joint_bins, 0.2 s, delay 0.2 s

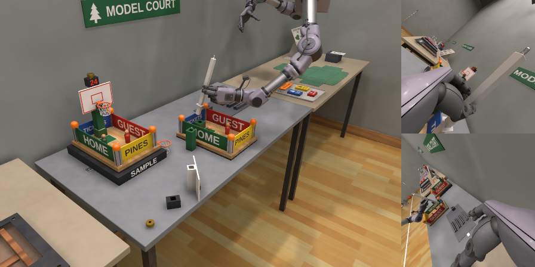R joints 1 50 128 97 -82 44, 349 -212 409, -57 67 -48, 82 38 -43, 96, tips 15 -12 123, 26 105 124, 5 106 125, -16 106 122, -40 102 103. L joints -21 42 60 -136 -46 -89, 405 544 239, 94 -33 -1, -33 -93 -15, 12, tips 15 -32 124, 22 -60 125, 5 -60 125, -12 -43 56, -28 -40 51. Torso joints 662. Base. Camera 20 1845 753, 26 -83 -49, -95 -31 1

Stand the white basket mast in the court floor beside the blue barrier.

128 128 128 128 128 128 255 128 128 128 128 128 128 128 128 128 128 128 128 128 128 128 129 127 126 126 127 129 1 128 128 128 128 128 128 128 128 128 128 128 128 128 128 128 128 128 128 128
